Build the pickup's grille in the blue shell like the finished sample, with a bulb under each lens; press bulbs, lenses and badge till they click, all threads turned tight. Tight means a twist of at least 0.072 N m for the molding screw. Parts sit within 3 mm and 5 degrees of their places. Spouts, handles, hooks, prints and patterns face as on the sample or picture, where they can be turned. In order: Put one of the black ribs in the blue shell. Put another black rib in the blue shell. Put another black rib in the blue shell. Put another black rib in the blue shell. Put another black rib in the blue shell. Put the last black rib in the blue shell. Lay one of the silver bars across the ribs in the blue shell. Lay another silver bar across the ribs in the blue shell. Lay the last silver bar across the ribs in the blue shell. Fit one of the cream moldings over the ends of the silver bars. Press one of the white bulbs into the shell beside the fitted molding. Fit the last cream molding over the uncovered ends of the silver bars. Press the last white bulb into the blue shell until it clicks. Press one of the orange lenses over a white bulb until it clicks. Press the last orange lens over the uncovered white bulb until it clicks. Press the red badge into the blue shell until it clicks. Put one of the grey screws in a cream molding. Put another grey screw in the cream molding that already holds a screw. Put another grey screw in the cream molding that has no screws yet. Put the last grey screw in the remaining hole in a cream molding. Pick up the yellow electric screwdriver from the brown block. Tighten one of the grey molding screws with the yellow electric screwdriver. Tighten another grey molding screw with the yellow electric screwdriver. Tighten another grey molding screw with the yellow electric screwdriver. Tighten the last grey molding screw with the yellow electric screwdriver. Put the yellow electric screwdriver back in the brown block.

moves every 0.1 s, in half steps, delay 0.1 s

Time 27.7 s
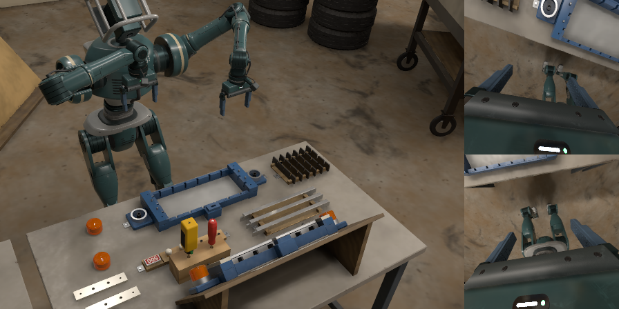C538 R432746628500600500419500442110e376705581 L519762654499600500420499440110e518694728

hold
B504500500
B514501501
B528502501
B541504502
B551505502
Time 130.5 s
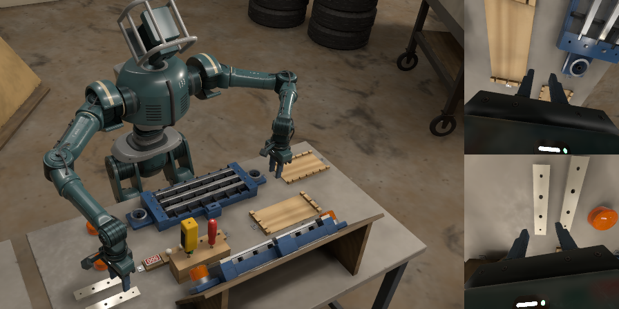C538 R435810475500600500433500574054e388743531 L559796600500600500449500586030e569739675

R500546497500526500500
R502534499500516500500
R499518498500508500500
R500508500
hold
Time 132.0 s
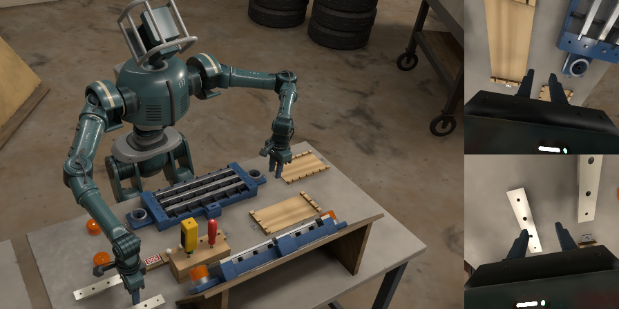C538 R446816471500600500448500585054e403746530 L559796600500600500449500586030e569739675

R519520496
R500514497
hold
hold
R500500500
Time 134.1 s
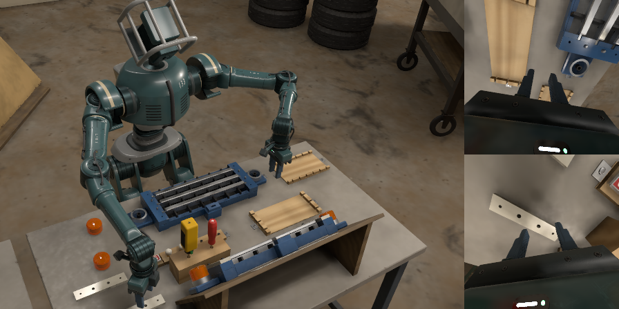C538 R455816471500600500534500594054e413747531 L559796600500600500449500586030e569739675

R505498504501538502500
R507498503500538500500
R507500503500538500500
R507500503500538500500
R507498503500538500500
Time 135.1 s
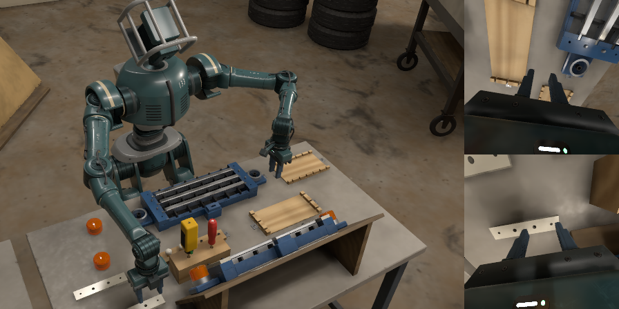C538 R458816472500600500585500552054e415747532 L559796600500600500449500586030e569739675

R505500504501538502500
R507500503500538500500
R507500503500538500500
R507500503500538500500
R507500503500538500500
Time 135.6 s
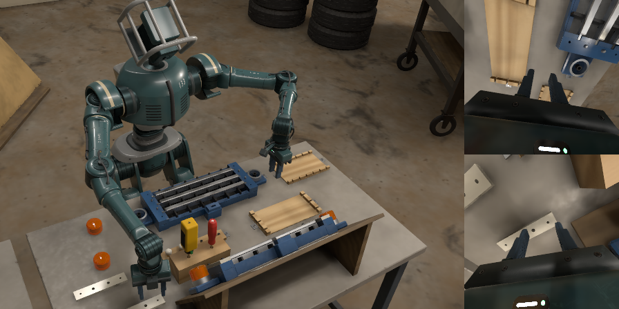C538 R460816473500600500598500520054e416747532 L559796600500600500449500586030e569739675

R507500503500538500500
R507500503500538500500
R507500503500538500500
R507500503500538500500
R507500503500538500500
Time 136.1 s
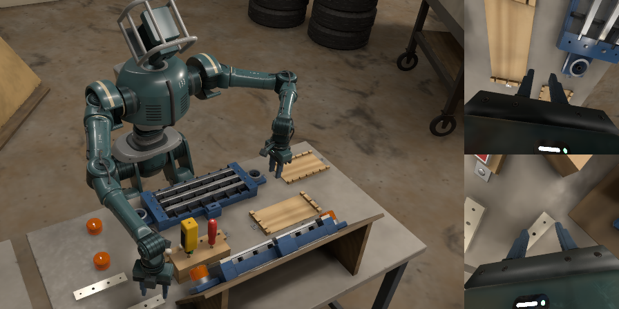C538 R461816473500600500599500485054e417747532 L559796600500600500449500586030e569739675

R507502503502538499500
R507502503503538500500
R505502504501538502500
R507502503500538500500
R506502501500538500500
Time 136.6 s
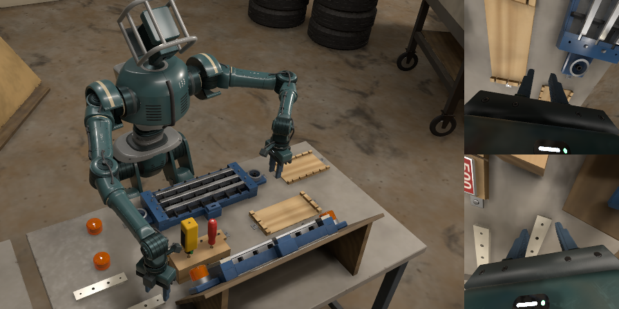C538 R463816474500600500586500448054e419747532 L559796600500600500449500586030e569739675

R507502503500538500500
R505504504500538500500
R504506502500538500500
R503506500500538500500
R504506502500536500500
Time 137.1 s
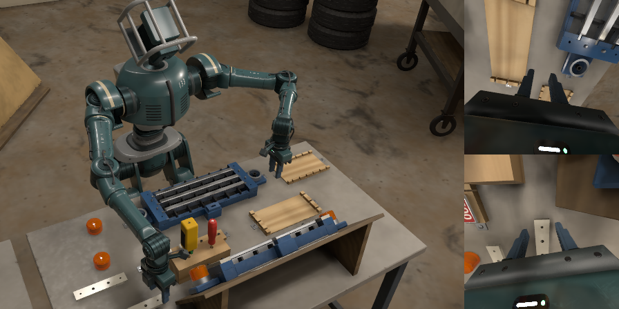C538 R464817474500600500565500424054e420748533 L559796600500600500449500586030e569739675

R501508502500526500500
R500512500502514499500
hold
R500504500
hold
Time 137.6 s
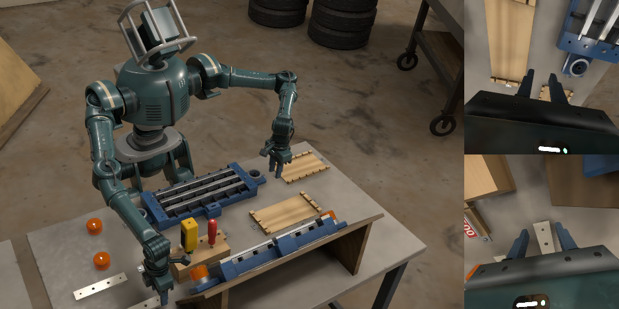C538 R465819475501600500552500414054e421749533 L559796600500600500449500586030e569739675

hold
hold
R499512498498500501500
R495524496498502501490
R495528496
R498524497
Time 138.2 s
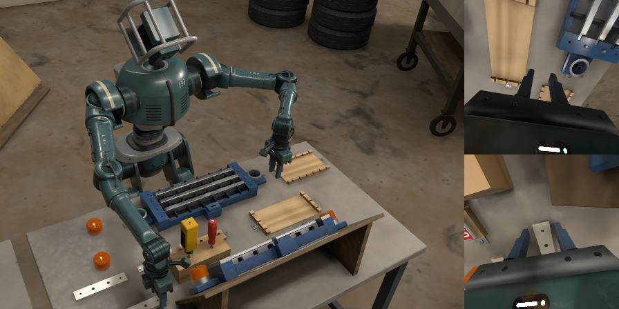C538 R464823474500600499551500414046e421750534 L559796600500600500449500586030e569739675

hold
R500504500
hold
R498500501500500500460
R498500501500500500460
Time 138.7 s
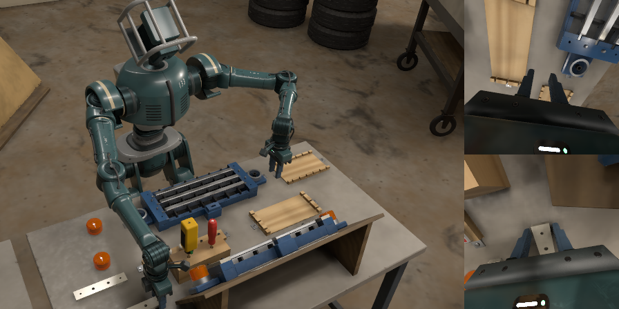C538 R464825474500600499551500414044e423752535 L559796600500600500449500586030e569739675

R500500500500500500460
hold
hold
R500500500
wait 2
R500490500500496500500
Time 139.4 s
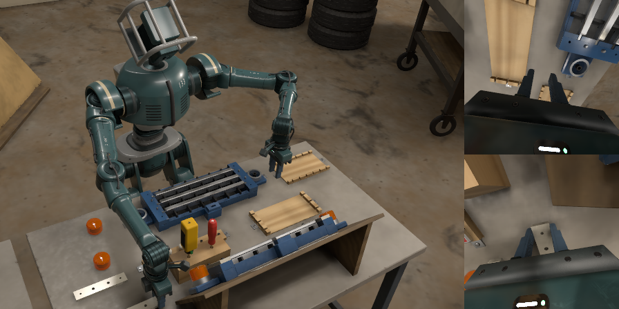C538 R464825474500600500551500414033e423752534 L559796600500600500449500586030e569739675

R500478500500490500500
R496470501498478501500
R494468502498468501500
R491470504500462500500e472474488
R489472508500462500500
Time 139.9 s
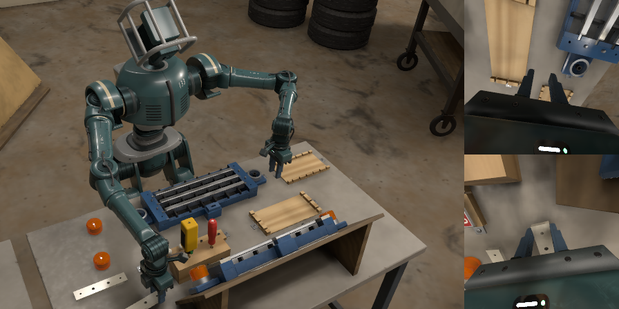C538 R463818474500600499569500427033e417748532 L559796600500600500449500586030e569739675

R483474510501462502500 L500500500
R481476511501462502500
R479480512500462500500
R479480512499462498500
R479482512500464500500
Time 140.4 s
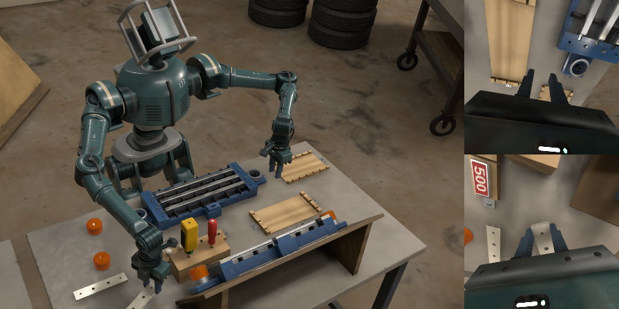C538 R458813478500600500590500456033e406743530 L559796600500600500449500586030e569739675

R479484515498464501500
R479484515498462501500
R476486515500462500500
R477488516500462500500
R478488518500462500500
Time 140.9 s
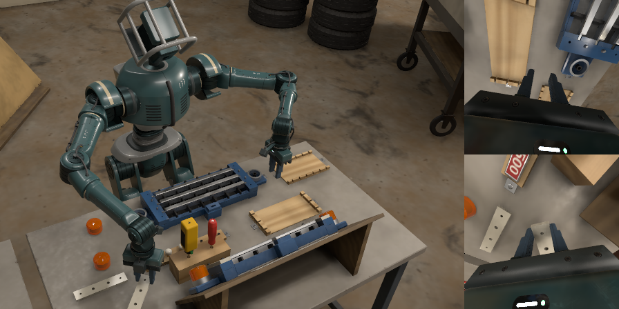C538 R452809482500600499599500489033e396740530 L559796600500600500449500586030e569739675

R478486518500462500500
R478488518500462500500
R478490518500464500500
R478490518498464501500
R478490521498462501500
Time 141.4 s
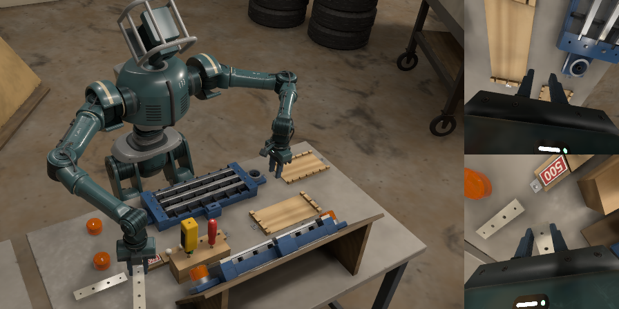C538 R447806486500600500598500520033e389739530 L559796600500600500449500586030e569739675

R479492522500462500500
R481492521500462500500
R480492520500462500500
R481492521500462500500
R480492524500464500500
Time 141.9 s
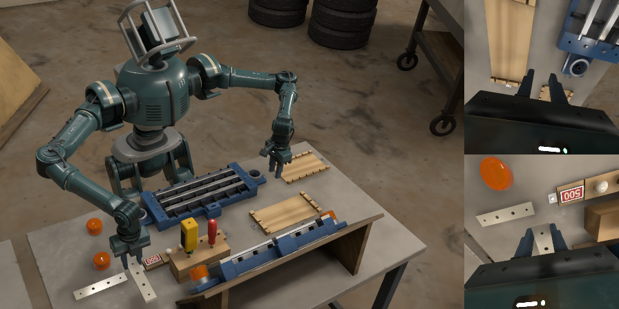C538 R441804493500600499583501556033e379738533 L559796600500600500449500586030e569739675

R482492526500464500500
R483494525500462500500
R485494523500462500500
R486494525500462500500e477492506
R486494528500462500500e477492506
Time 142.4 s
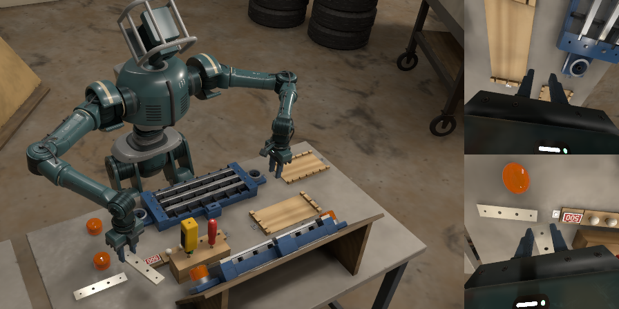C538 R437802499500600499562501579033e373737535 L559796600500600500449500586030e569739675

R487496529500462500500e479496508
R488496528500462500500e483500510
R490494527500464500500e480500510
R491496529500464500500e486498508
R494496529500462500500
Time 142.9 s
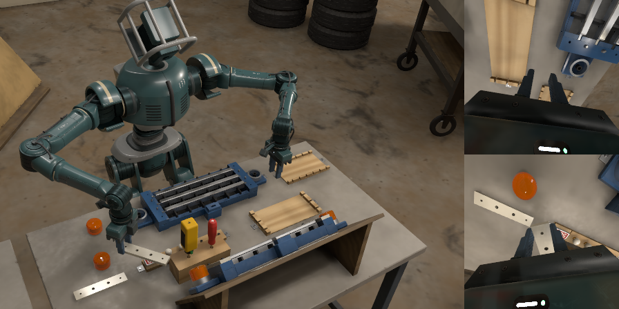C538 R434801507500600499528501596033e367736537 L559796600500600500449500586030e569739675

R495496531500462500500
R497496530500462500500
R499498530500462500500
R499498530500462500500
R502498530500464500500
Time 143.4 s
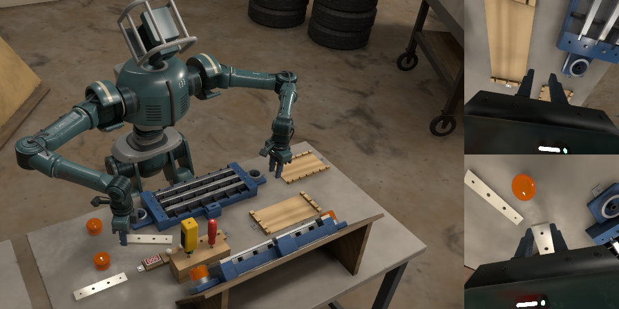C538 R434801514500600499496501600033e364736539 L559796600500600500449500586030e569739675

R502498530500464500500
R505498531500462500500
R507498530500462500500
R509498530500462500500
R511498529500462500500
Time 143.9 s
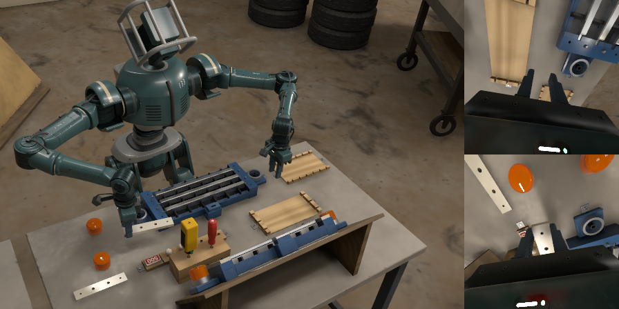C538 R435800523500600499459501591033e363736539 L559796600500600500449500586030e569739675

R511498529500462500500
R513500528500462500500
R513500528500462500500e511494495 Le500502500
R514500527500462500500e511492495 Le500494497
R514498527502464499500
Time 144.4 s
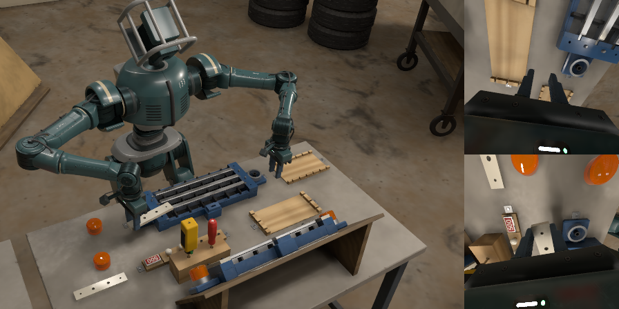C538 R438800530500600499430501571033e365735538 L559796600500600500449500586030e569739675

R516500528503464500500
R516500525500462500500
R518500524500462500500
R519500526500462500500
R519500526500462500500
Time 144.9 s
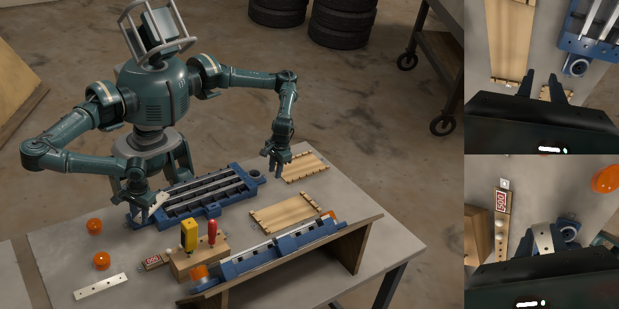C538 R442800536500600499411500546033e368736537 L559796600500600500449500586030e569738675

R518500524500462500500
R519502523500462500500
R519502523502464499500
R521502522502466499500
R512502513500478500500
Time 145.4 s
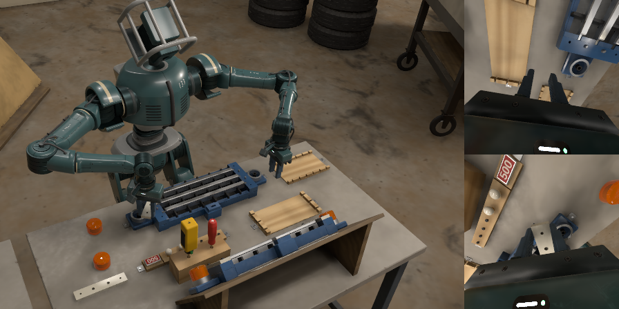C538 R448800543500600499401500513033e374736534 L559796600500600500449500586030e569738675

hold
R498500501
hold
R501500502501498502500
R509500509501484502500e512492496
R517502517500470500500
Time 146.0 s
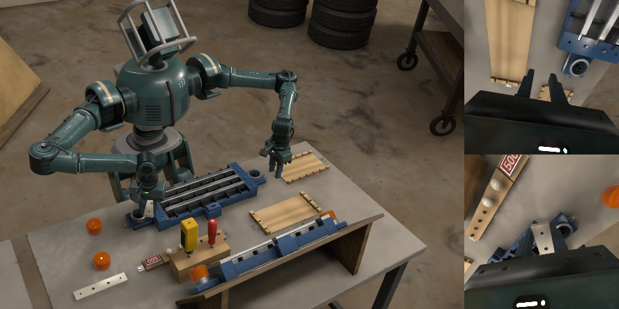C538 R449801544499600499400499505033e377736533 L559796600500600500449500586030e569739675

R522502521500462500500
R521504522500462500500
R521508522502462499500
R522510521502462499500
R521512519500462500500
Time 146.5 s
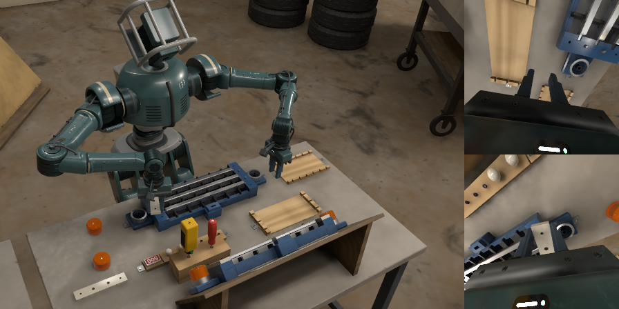C538 R454802549500600499403500474033e382736532 L559796600500600500449500586030e569739675

R519514516500464500500
R513518511500474500500
R505518504500484500500
R501512502500492500500
R500506500
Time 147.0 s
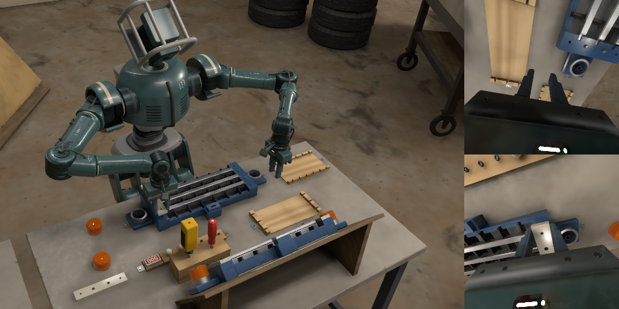C538 R458806552500600499414499449033e388738531 L559796600500600500449500586030e569739675

hold
hold
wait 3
R501502502
R503506500
R504510502
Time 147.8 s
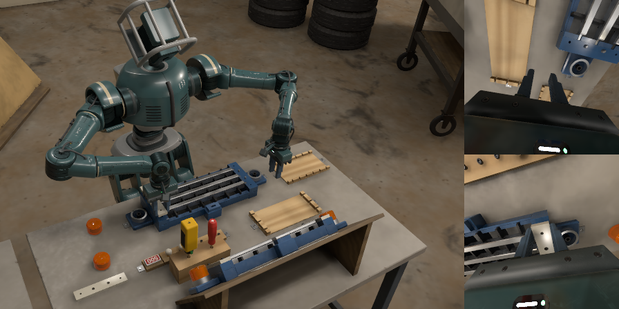C538 R458807552500600499414500448033e388738531 L559796600500600500449500586030e569739675

R504512502500500497500
R501512502
R499510498
R500510500
R500512500
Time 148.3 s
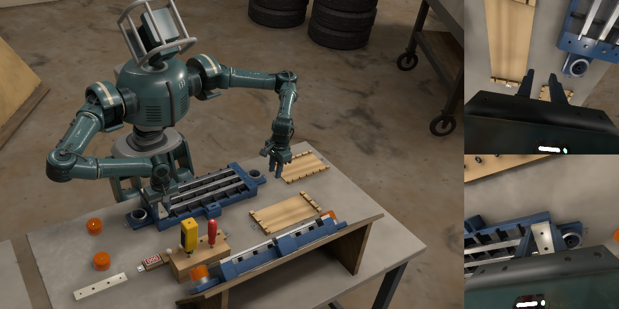C538 R459810552501600499414501448033e388740531 L559796600500600500449500586030e569739675

R500512500
R500510500
R500506500
hold
hold
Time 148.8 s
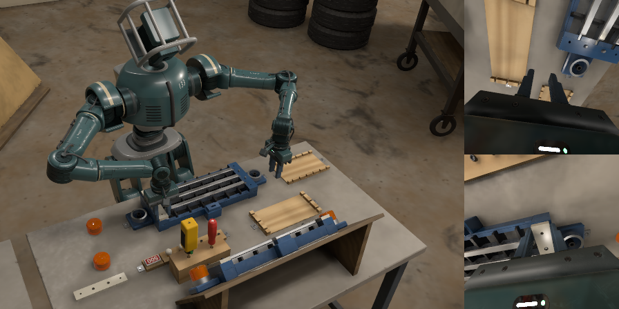C538 R459812552501600499414500448033e389741531 L559796600500600500449500586030e569739675

R500500500
hold
hold
hold
R500500500500500500511
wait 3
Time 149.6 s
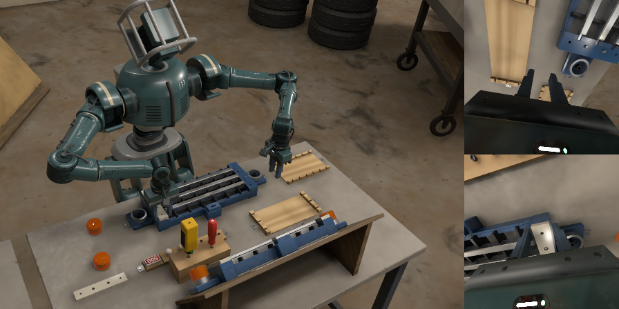C538 R459812552501600499414501448044e389741531 L559796600500600500449500586030e569739675

hold
R500492500
R500482500
R500466500
R500454500
R500456500
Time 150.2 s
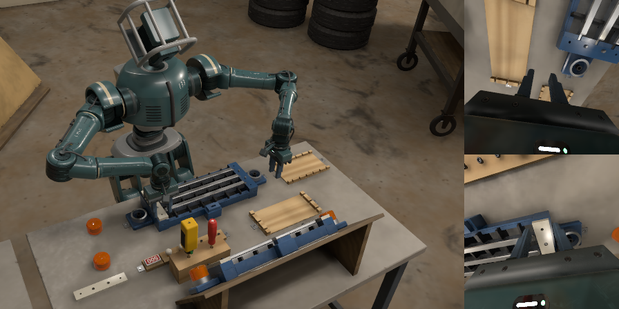C538 R459806552501600499414501448044e388738531 L559796600500600500449500586030e569739675

R498468501
R498484501
hold
R500500500
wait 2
B500502499
B500506498
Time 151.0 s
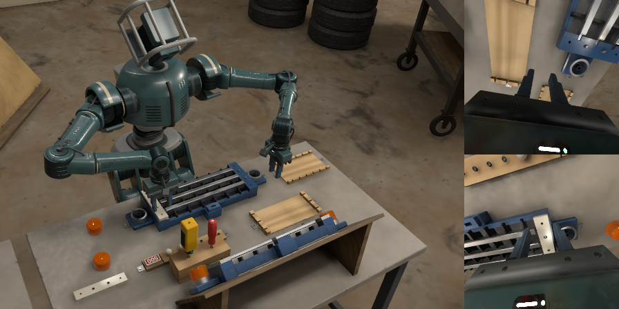C538 R458801553501600499414501448044e387736531 L559796600500600500449500586030e569739675

B500512497
B501517496
B501522495
B501526494
B501530493
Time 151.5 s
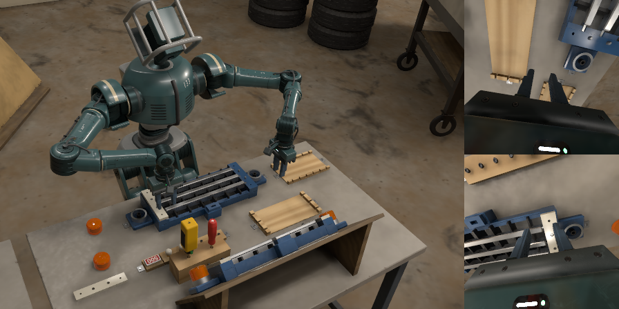C538 R463801556501600499414501449044e391736535 L564796602500600500450500586030e575739677

B501532492
B501535491
B502536490
B502538490
B502538491
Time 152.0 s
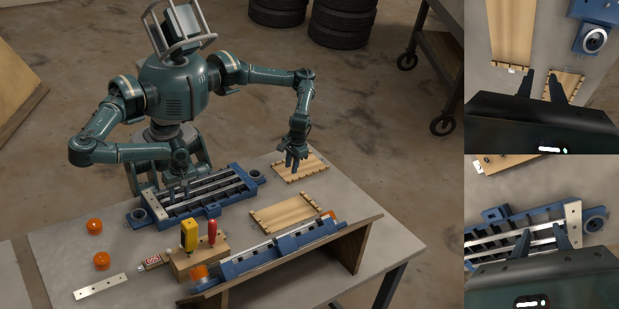C538 R474801565501600499412501452044e402736547 L577796609500600500452500588030e590739683

B501538491
B501536491
B501534491
B502532492
B502529493
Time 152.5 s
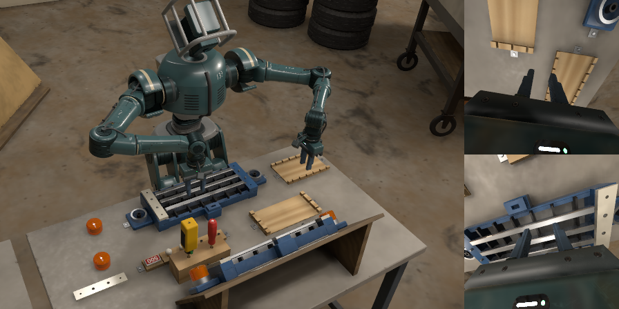C538 R487801576501600499411501455044e415736559 L591796615500600500455500590030e607739689

B501525493
B500521494
B500517496
B501512498
B501506498
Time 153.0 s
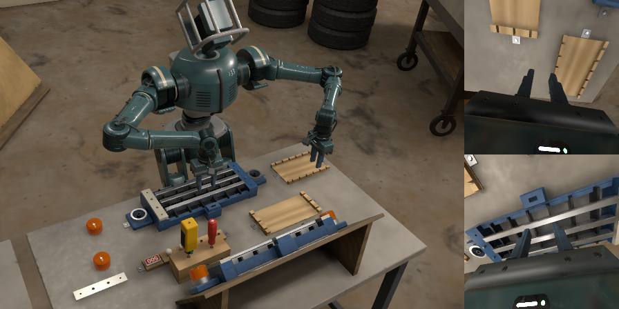C538 R497801582501600499410501457044e424736568 L601796619500600500458500591030e620739693

hold
hold
hold
hold
R495500486497502500494
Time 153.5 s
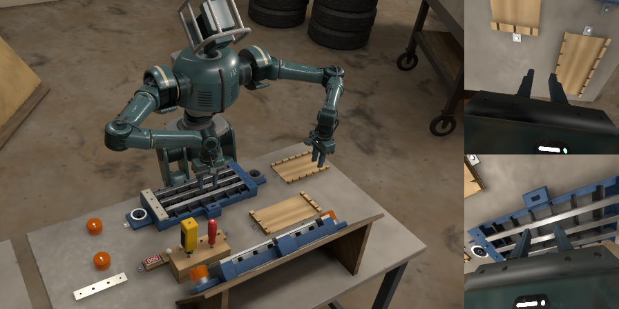C538 R497801582501600499409501458044e424736568 L602796619500600500458500591030e620739693

R486500471496504501500
R473500443493508500500
R464500420489512498500
R457500403486514498500
R454498395486514498500
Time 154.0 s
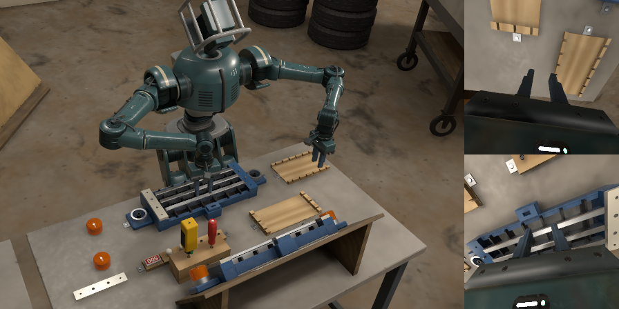C538 R492802571501600494407499463038e418736570 L602796619500600500458500591030e620739693

R453498394485514496500
R454498395483516497500
R452500396483516497500
R454502395485514496500e481496514
R453508394485514496500
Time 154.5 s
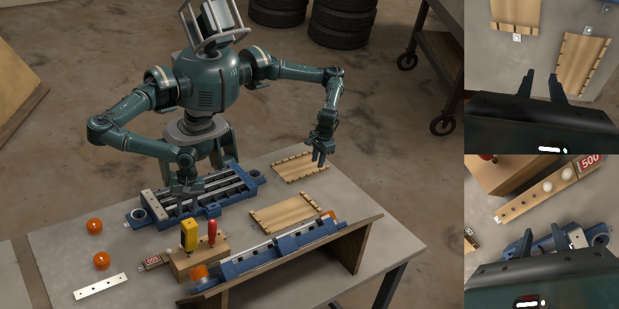C538 R479801544502598480403497476038e407737575 L602796619500600500458500591030e620739693

R455514397485516496500
R459530409486516495500
R468542425486512495500
R480542455490508497500
R494534485494504499500
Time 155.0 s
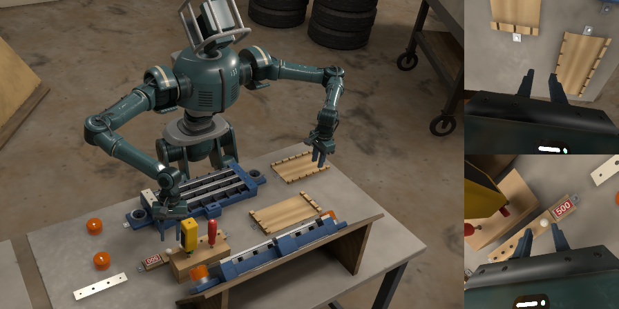C538 R467807519502595468401499489038e405739576 L602796619500600500458500591030e620739693

R502520499497502500500
R503508500
hold
hold
hold
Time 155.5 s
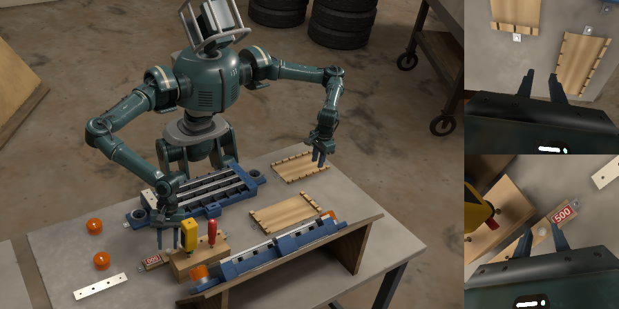C538 R467812517502594466400499491038e406741576 L602796619500600500458500591030e620739693

R501510502
R500520503
R501532504
R502538503499500498494
R502532503
R501520502500500500500
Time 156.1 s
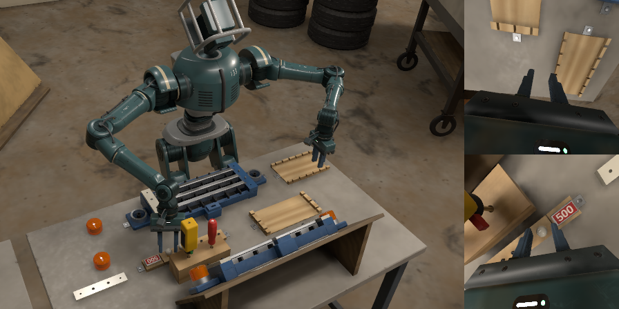C538 R467818517502594465400499491034e407742575 L602796619500600500458500591030e620739693

R501510502
R500504500
hold
R500500500500500500468
hold
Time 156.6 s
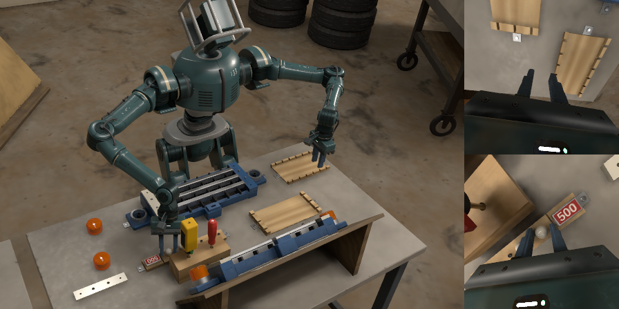C538 R467821518502594465400499491032e407743575 L602796619500600500458500591030e620739693

R500500500
hold
hold
hold
R500484500
R497468502
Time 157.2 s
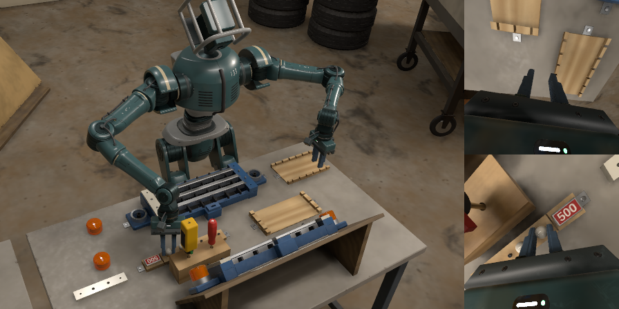C538 R467821518502594465400499491021e408743575 L602796619500600500458500591030e620739693

R487444517
R475430533500498500500
R457438556
R441458575
R432476586
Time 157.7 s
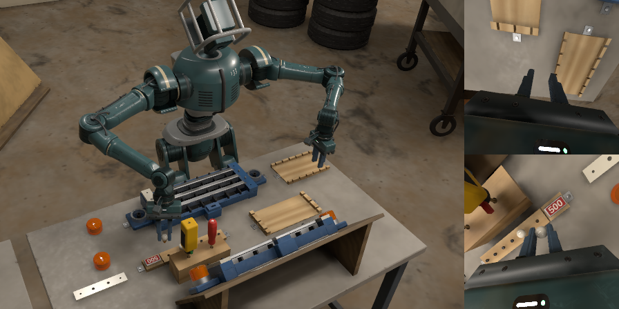C538 R460806527503594465400499490021e394739584 L602796619500600500458500591030e620739693

R428486589
R430496590
R431502589
R435514584e445502591 Le498500501
R442524574
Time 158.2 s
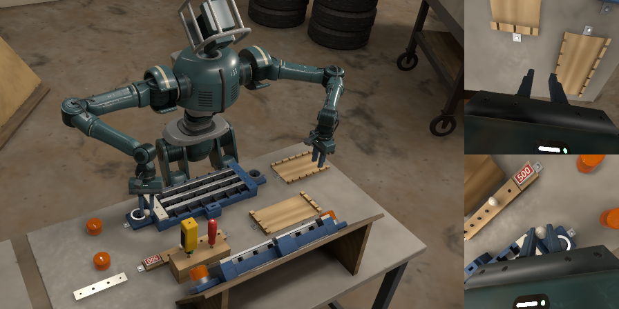C538 R444804548503594465400500490021e379738603 L602796619500600500458500591030e620739693

R464528549
R485526521
R498520504
R499510498
R499504498
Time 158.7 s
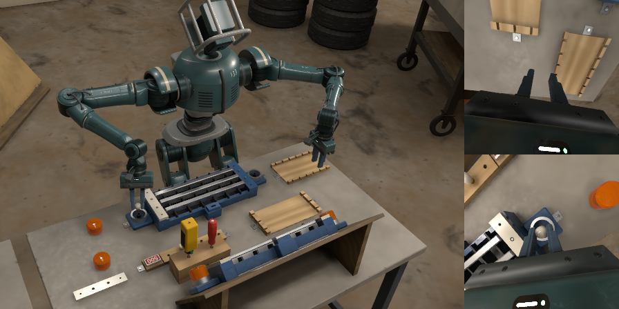C538 R436810559503594466400499490021e373738615 L602796619500600500458500591030e620739693

hold
hold
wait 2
R501502502
R502506503
R504510505
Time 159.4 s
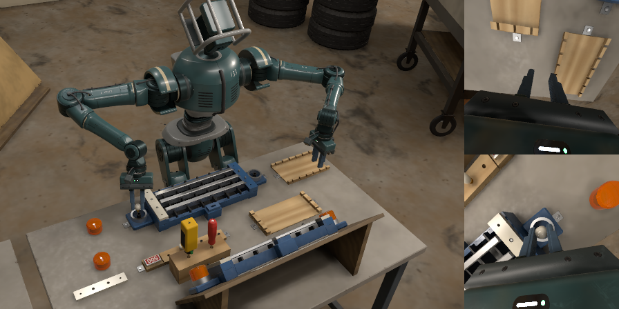C538 R436810559503594466400499490021e373738614 L602796619500600500458500591030e620739693

R502512503
R501512502
R500512500
R500512500
R500512500
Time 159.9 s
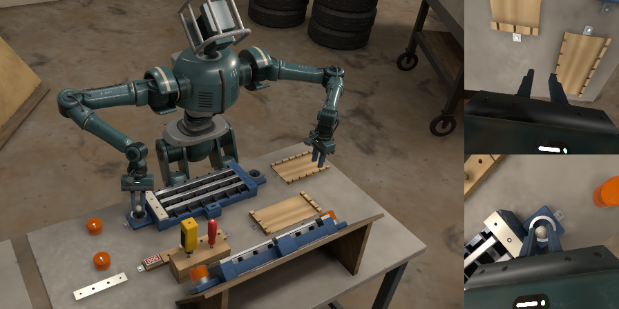C538 R437813559503594466400499490021e374738613 L602796619500600500458500591030e620739693

R501512502
R501512502
R501512502
R500518503
R500522503
